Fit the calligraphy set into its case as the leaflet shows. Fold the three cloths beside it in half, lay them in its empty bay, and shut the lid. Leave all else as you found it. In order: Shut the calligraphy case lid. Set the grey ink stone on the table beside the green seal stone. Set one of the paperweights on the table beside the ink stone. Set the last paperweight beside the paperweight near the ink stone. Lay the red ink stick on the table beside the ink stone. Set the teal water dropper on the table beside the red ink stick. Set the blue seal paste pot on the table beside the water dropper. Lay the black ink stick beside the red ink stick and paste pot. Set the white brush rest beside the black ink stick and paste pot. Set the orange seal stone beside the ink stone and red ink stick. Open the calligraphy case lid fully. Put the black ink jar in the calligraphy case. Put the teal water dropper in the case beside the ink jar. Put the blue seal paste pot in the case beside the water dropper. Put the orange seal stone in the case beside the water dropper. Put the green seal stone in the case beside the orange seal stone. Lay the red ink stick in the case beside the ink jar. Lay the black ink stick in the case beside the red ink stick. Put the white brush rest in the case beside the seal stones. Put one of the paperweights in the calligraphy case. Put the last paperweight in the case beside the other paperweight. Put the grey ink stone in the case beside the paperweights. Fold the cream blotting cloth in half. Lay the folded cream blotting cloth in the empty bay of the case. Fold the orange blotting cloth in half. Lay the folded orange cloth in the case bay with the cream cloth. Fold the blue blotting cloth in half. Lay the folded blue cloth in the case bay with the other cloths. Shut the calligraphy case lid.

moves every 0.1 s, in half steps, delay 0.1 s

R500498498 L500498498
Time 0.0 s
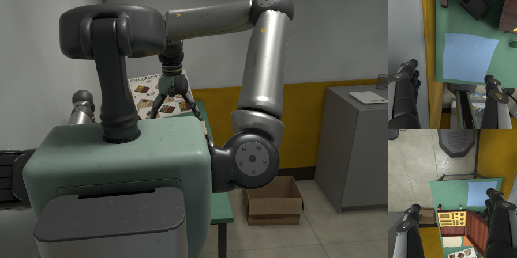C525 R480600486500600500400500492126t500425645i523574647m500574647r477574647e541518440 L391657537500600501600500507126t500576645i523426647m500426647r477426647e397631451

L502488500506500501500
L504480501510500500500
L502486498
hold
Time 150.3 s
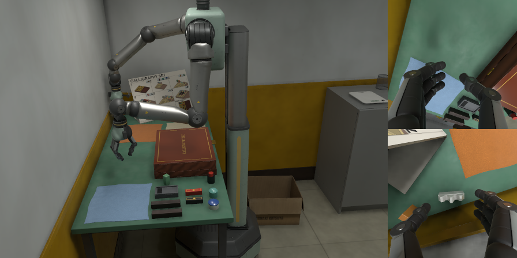C525 R373695742500600500475500403088t500446645i523552647m500552647r477552647e431576755 L412681577500600500588500547027t500523645i523478647m500479646r477478647e498642585

R502540502
R504532501
R504522499
R502514500
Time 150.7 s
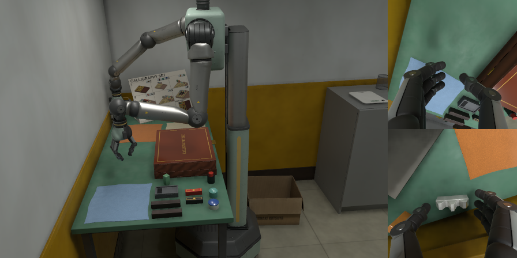C525 R373704743500600500475500403088t500446645i523552647m500552647r477552647e431583750 L412681577500600500588500547027t500523645i523478647m500479646r477478647e498642585

R502510500
R502506500
hold
hold
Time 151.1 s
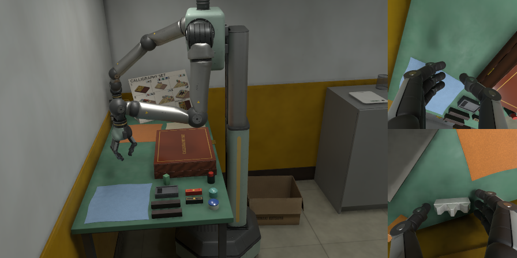C525 R373707743500600500475500403088t500446645i523552647m500552647r477552647e431586748 L412681577500600500588500547027t500523645i523478647m500479646r477478647e498642585

R504498499
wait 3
R504498501
R506498501
hold
hold
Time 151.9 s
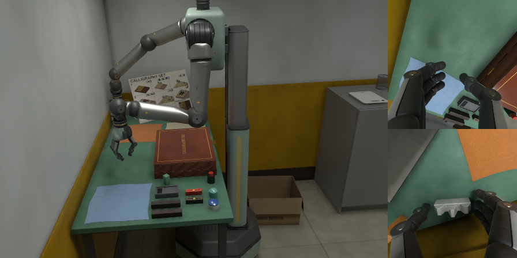C525 R373707743500600500475500403088t500446645i523552647m500552647r477552647e431586748 L412681577500600500588500547027t500523645i523478647m500479646r477478647e498642585

hold
Rt500504500i500496500m500496500r500496500
Rt500508500i500493500m500493500r500493500
Rt500511500i500490500m500490500r500490500
Rt500510500i500489500m500489500r500489500
Rt500507500i500495500m500495500r500495500
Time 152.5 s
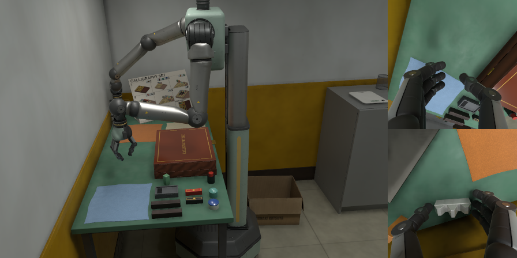C525 R373707743500600500475500403075t500452645i523546646m500546646r477546646e431586748 L412681577500600500588500547027t500523645i523478647m500479646r477478647e498642585

Rt500496500i500495500m500501500r500495500
Rt500497500i500499500m500498500r500499500
Rt500504500i500496500m500494500r500496500
Rt500515498i500491499m500488499r500491499
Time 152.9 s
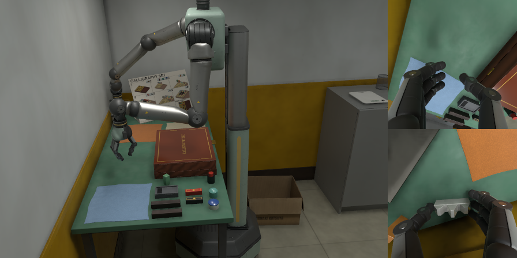C525 R373707743500600500475500403072t500454645i523539647m500543647r477539647e431586748 L412681577500600500588500547027t500523645i523478647m500479646r477478647e498642585

Rt500516498
Rt500515498i500492499m500486499r500492499
Ri500494500m500483499r500494500
Rt500510499i500497500m500485499r500497500
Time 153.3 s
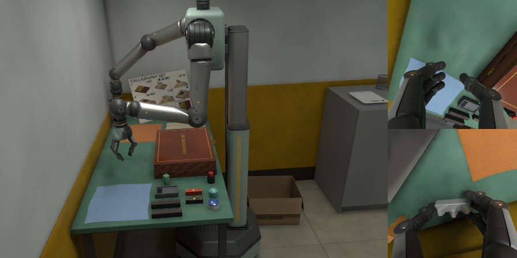C525 R373707743500600500475500403067t500459645i523531646m500543647r477531646e431586748 L412681577500600500588500547027t500523645i523478647m500479646r477478647e498642585

Rt500506500i500500501m500486499r500500501
Rt500504500i500502500m500488499r500502500
R502492498t500502500i500503500m500489499r500503500
R502482498t500502500i500503500m500490499r500503500
R502472500t500502500
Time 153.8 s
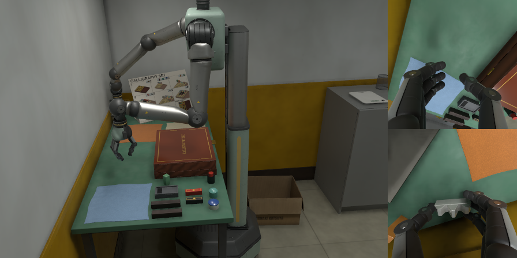C525 R373706743500600500475500403067t500457645i523529646m500543647r477529646e431585748 L412681577500600500588500547027t500523645i523478647m500479646r477478647e498642585

R504462499t500505499m500489499
R508454487t500508499i500499500m500488499r500499500
R512448474502496500500t500510499i500498500r500498500
R522452453502494500500e498458514
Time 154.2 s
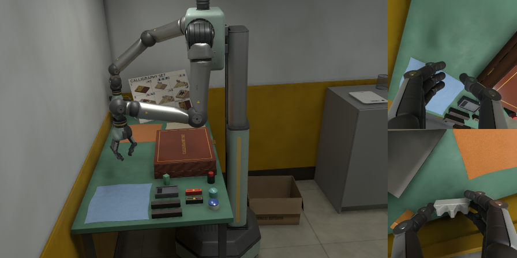C525 R374699742500600500475500403067t500456645i523531646m500541647r477531646e431579754 L412681577500600500588500547027t500523645i523478647m500479646r477478647e498642585

R530458426500492500500t500508500i500499500m500489499r500499500e493464503
R535468410500488500500t500507500e488476488
R532482404500488500500t500506500i500501500m500490499r500501500
R528492401500488500500
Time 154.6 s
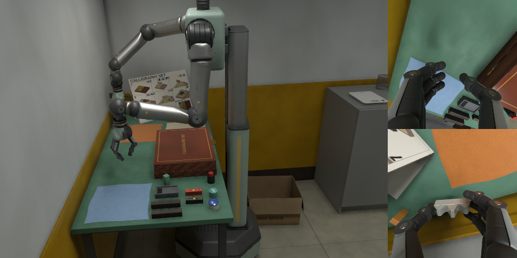C525 R380690725499600501483500401067t500456645i523530646m500541647r477530646e430571754 L412681577500600500588500547027t500523645i523478647m500479646r477478647e498642585

R529496397500488498500t500506500
R529498399500488498500
R529498399498486500500m500489499
R529498399498486500500t500507500e484506439
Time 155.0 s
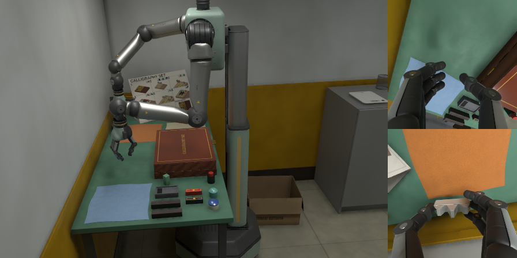C525 R385689705500600501491501400067t500456645i523530646m500541647r477530646e427572746 L412681577500600500588500547027t500523645i523478647m500479646r477478647e498642585

R529498397500488500500e483506428
R526498401500488500500e487508429
R529500397500488500500e492512426
R526500401500488500500e495512420
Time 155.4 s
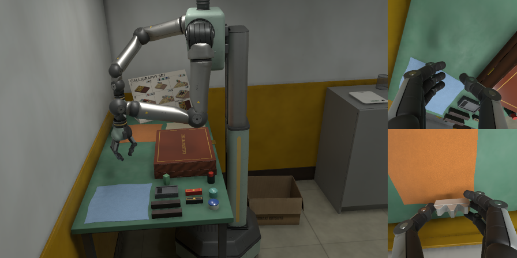C525 R391690683500600500501500400067t500456645i523530646m500541647r477530646e424574732 L412681577500600500588500547027t500523645i523478647m500479646r477478647e498642585

R526504401500488500500e499514417
R526514403500488502500e506522416
R525526409500490502500e512530411
R520536426498492500500
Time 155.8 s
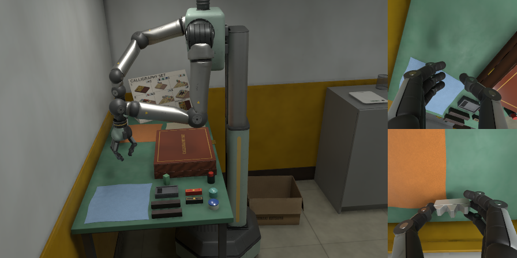C525 R397692658500600501511501401067t500456645i523530646m500541647r477530646e424579710 L412681577500600500588500547027t500523645i523478647m500479646r477478647e498642585

R514548450498494500500
R508548475
R503540492
R502530500
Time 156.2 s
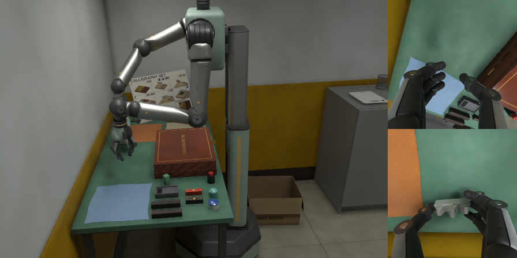C525 R399701648500600500514500401067t500456645i523530646m500541647r477530646e428585700 L412681576500600500588500547027t500523645i523478647m500479646r477478647e498642585

R504520503
R502510502
hold
hold
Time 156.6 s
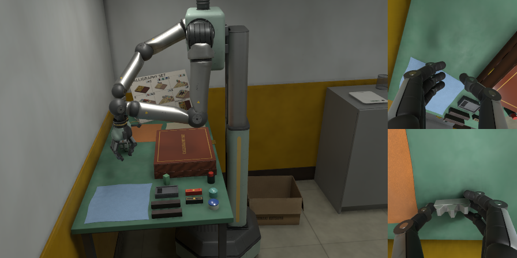C525 R399707648500600500514500401067t500456645i523530646m500541647r477530646e430589698 L412681577500600500588500547027t500523645i523478647m500479646r477478647e498642585

hold
Rt500508499
hold
R502498502
R499498504
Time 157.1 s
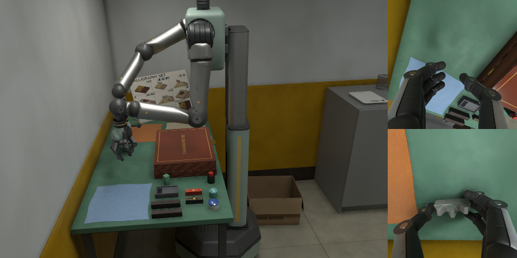C525 R399707648500600500514500401067t500456645i523530646m500541647r477530646e430589698 L412681577500600500588500547027t500523645i523478647m500479646r477478647e498642585

hold
Rt500507500m500490499
Rt500506500
hold
Rt500503500m500495500
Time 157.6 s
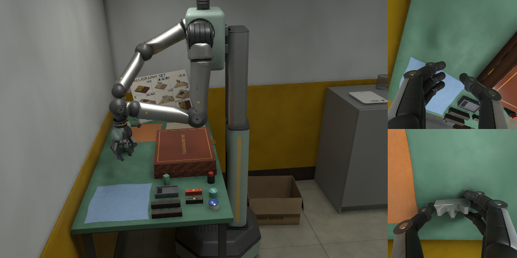C525 R399707648500600500514500401067t500456645i523530646m500542647r477530646e430589698 L412681577500600500588500547027t500523645i523478647m500479646r477478647e498642585

Rt500501500m500500501
Rt500499500i500501500m500501500r500501500
hold
Rt500499500i500502500m500500499r500502500
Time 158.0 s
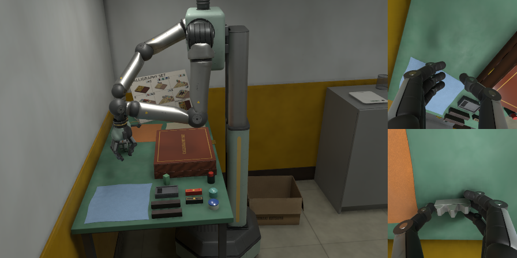C525 R399707648500600500514500401070t500456645i523531646m500543647r477531646e430589698 L412681577500600500588500547027t500523645i523478647m500479646r477478647e498642585

Rt500498500i500502500m500501500r500502500
Rt500495500i500506500m500505500r500506500
Rt500491500i500513500m500508500r500513500
Ri500516501m500508500r500516501
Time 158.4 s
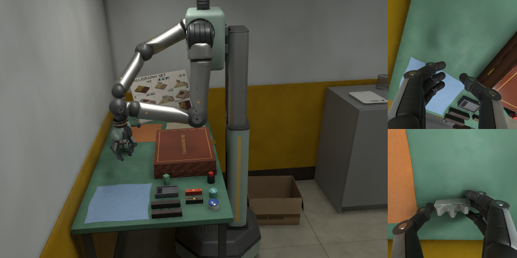C525 R399707648500600500514500401076t500453645i523535646m500546647r477535646e430589698 L412681576500600500588500547027t500523645i523478647m500479646r477478647e498642585

Rt500496500m500504500
Rt500499500i500507500m500501500r500507500
Rt500501500m500498500
hold
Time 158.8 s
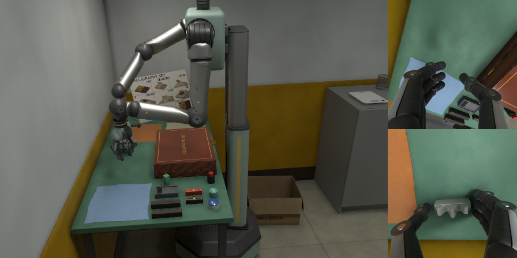C525 R399707648500600500514500401086t500448645i523549647m500551647r477549647e430589698 L412681577500600500588500547027t500523645i523478647m500479646r477478647e498642585

Rt500501500
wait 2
R504478503 L500498510500502500500
R504454503 L499500518
R501440506502496500500 L497500528500504500500
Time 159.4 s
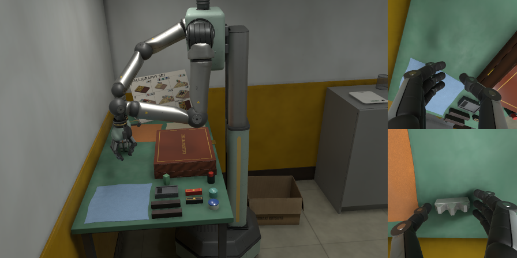C525 R399704648500600500514500401083t500449645i523549647m500550647r477550647e429588699 L412681578500600500588500547027t500523645i523478647m500479646r477478647e498642585

R500438514504492499500 L495500534500506500500
R498450522505486497500e484458510 L494498536500506500500
R498470526505480497500 L495498534500506502500
R499486518505486497500 L497500520
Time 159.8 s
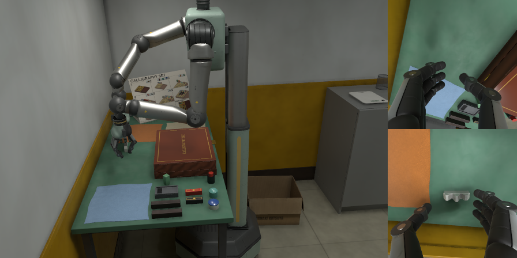C525 R398692652501600503524503403083t500449645i523550647m500550647r477550647e425577704 L410681585500600500590500543027t500523645i523478647m500479646r477478647e497642587

hold
L504498503
hold
hold
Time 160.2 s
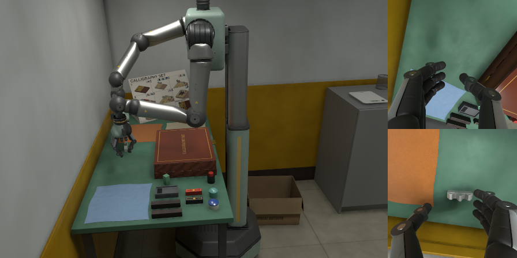C525 R398692653502600504526504404083t500449645i523550647m500550647r477550647e425577703 L410682586499600500591500542027t500523645i523478647m500479646r477478647e497642587

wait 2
L502496502
hold
L502498502
hold
R504498503
R502498511502492500500t500503500i500496500m500497500r500496500 L500498510500502500500t500502500i500498500m500497500r500498500
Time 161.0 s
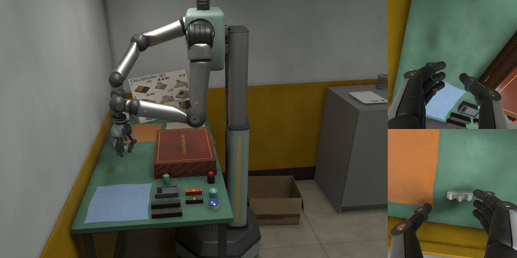C525 R398692653502600504526504404083t500449645i523550647m500550647r477550647e425577703 L410681586499600500591500542027t500523645i523478647m500479646r477478647e497642587

R498496526504480499500t500507500i500493500m500493500r500493500 L498500524500504498500
R494494538507474497500t500510500i500490500m500490500r500490500 L495500534500506498500m500498500
R493494541509470495500t500510500i500489500m500489500r500489500 L494500538500506500500
R493496541511470496500t500508500i500489500m500489500r500489500 L494500538500506502500
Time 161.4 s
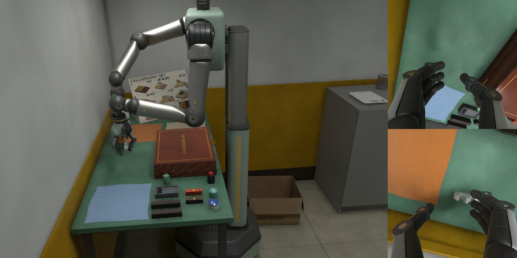C525 R397691660503600510543507410066t500457645i523540647m500541647r477540647e424575704 L409682592501600500592499539031t500525645i523476647m500476646r477476647e495642588

R496496540511470496500t500506500i500488500m500489500r500488500 L494500536500506502500
R496496538509470495500t500507500i500488500m500488500r500488500e500500500 L497500534500506500500
R496494538509470495500t500509500i500489500m500489500r500489500e500502502 L496500536500506500500
R496496540509470495500t500511500i500495500m500495500r500495500 L494500536500506500500
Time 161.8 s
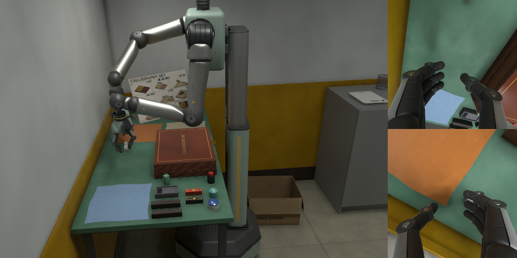C525 R395690667503599516561511421048t500463645i523528647m500529647r477528647e424573704 L407682599500600500594500535031t500525645i523476647m500476646r477476647e494642589

R495496542509470495500t500505500i500499500m500499500r500499500 L494500536500506500500
R496496540509470495500t500504499i500497499m500496499r500497499e499504504 L494500536500504500500
R496496538511472496500t500502500i500498500m500498500r500498500e503506507 L494500536500506500500
R496496540511472496500t500505500m500498500 L495500534500506500500
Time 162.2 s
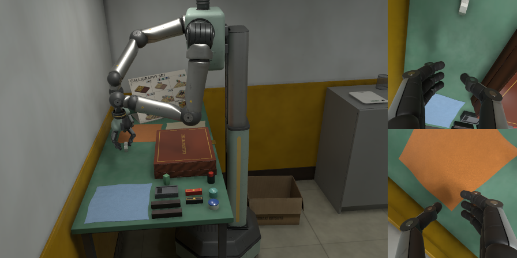C525 R394690676502597524578513439036t500470645i523524646m500524646r477524646e424573705 L405683606500600500595500531031t500525645i523476647m500476646r477476647e492642591

R496496540509470495500 L497502534500504500500
R496494538509470497500t500505499i500498500m500497500r500498500 L495502534500504502500
R496496538509470497500t500501500i500501500m500499500r500501500 L494502536502506502500
R496496538509470495500t500501500i500501500r500501500e498502510 L496502536502504500500
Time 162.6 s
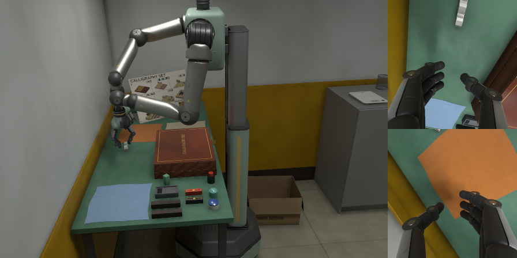C525 R392689684499595531590515459030t500475645i523522647m500522647r477522647e423571707 L404684614500600499596500527031t500525645i523476647m500476646r477476647e489642593

R496496540511470496500i500501500m500501500r500501500e500504512 L496502536500504500500
R496496540509470495500e498504514 L497504534500504500500
R496496540509470495500e499506520 L497504534500504500500
R496496538509472495500e499504518 L496504536500504500500
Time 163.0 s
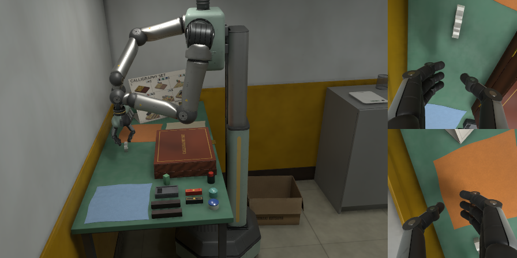C525 R390689693494593537597513481030t500475645i523523647m500523647r477523647e423571710 L402685621500600500597500524031t500525645i523476647m500476646r477476647e487641596

R498496540511470496500e499500516 L496504536500504500500
R495496542511470496500e500502522 L497504534
R493496541509472495500e500502524 L497504534500504502500
R490500547509474495500e501502529 L497506534
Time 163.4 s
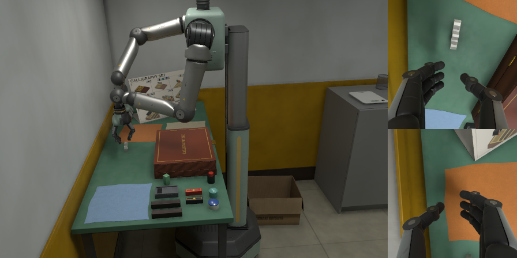C525 R389688701489590542599510505030t500475645i523523647m500523647r477523647e422571715 L401686629500600500598500522031t500525645i523476647m500476646r477476647e484641599

R484504558509474495500e502510537 L497504534500504500500
R479508569509476495500e504518547 L497504534
R473510577507480495500e506520550 L497504534502502500500
R472512583507482495500e509524554 L497506534502504500500
